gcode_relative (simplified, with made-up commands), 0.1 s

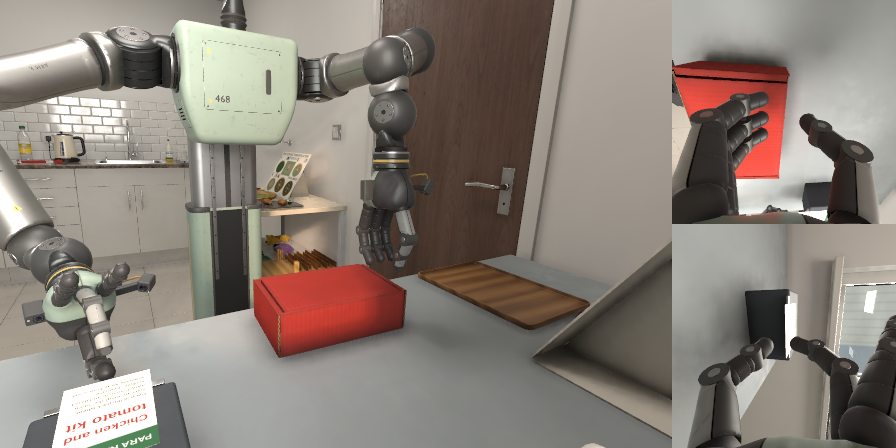R 631 -323 902, 95 23 -21, 20 5 98, 17, tips 0 -21 144, 23 101 131, 0 14 145, -23 101 131. L 622 91 957, 6 0 -100, 100 -7 6, 33, tips 0 26 145, 23 -25 146, 0 -24 146, -23 -25 146. Base. Camera 1074 -290 1146, -83 50 -22, 51 86 3

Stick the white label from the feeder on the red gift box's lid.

T1 G91 G1 X0.4 Y-0.3 Z-0.3 A0.0 B0.0 C0.0 S29.0
T2 G91 G1 X0.3 Y-0.3 Z-0.2 A0.0 B0.0 C0.0 S33.0
